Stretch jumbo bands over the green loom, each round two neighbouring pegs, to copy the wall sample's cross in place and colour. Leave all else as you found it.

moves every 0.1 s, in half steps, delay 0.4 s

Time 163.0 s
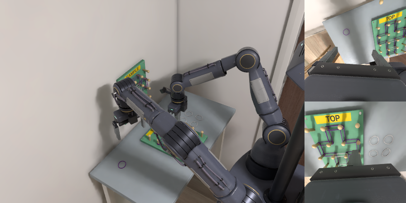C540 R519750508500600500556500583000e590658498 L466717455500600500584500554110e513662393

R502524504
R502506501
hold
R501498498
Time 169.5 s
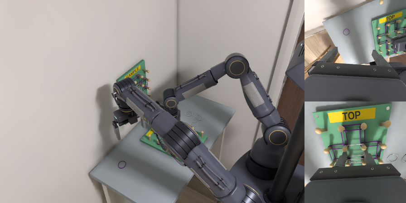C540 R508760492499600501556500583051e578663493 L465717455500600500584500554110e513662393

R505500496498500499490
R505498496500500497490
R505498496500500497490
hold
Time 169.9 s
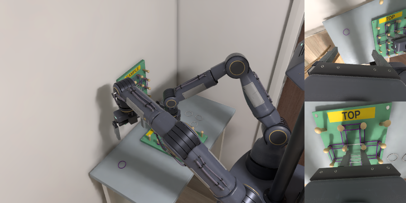C540 R509760492499600501556500583031e578663493 L466717455500600500584500554110e513662393

hold
hold
R500498500
R494496505
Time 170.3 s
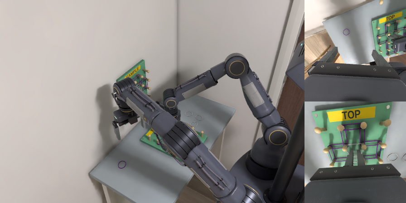C540 R509760492500600501557500582011e578663493 L466717455500600500584500554110e513662393

R486494510
R481492513
R478492514
R478492517
R481482513
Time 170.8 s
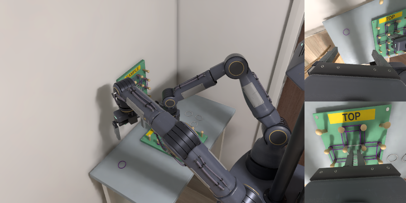C540 R508760493500600500557500582011e577663493 L466717455500600500584500554110e513662393

R487458511
R495456504
R499474502
hold
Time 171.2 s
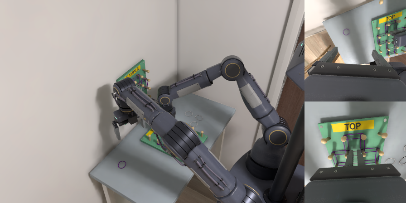C540 R503759496500600500557500582011e574666494 L466717455500600500584500554110e513662393

R501500498
hold
hold
R509490509500486500489
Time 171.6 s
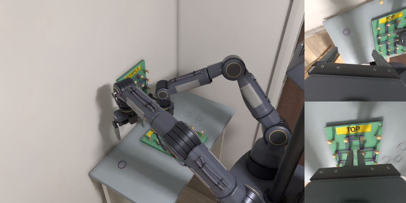C540 R501752497500600500557500582011e575665493 L466717455500600500584500554110e513662393

R519484521500472500500
R537486541500468500500
R554492558500470500500
R563498570500470500500
R565498574500468500500
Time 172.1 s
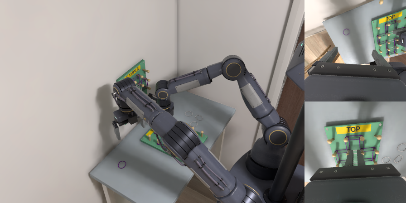C540 R502752497500600500553500585011e575665494 L465717455500600500584500554110e513662393

R564500572500468500500
R565502574500468500500
R564510572500468500500
R562518569500470500500
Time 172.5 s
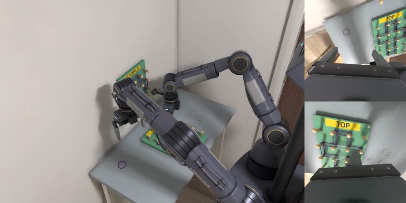C540 R512750509500600500532500595000e584662499 L466717455500600500584500554110e513662393

R555534561500470500500
R544546549500468500500
R528546530501468498500
R513536512501472498500
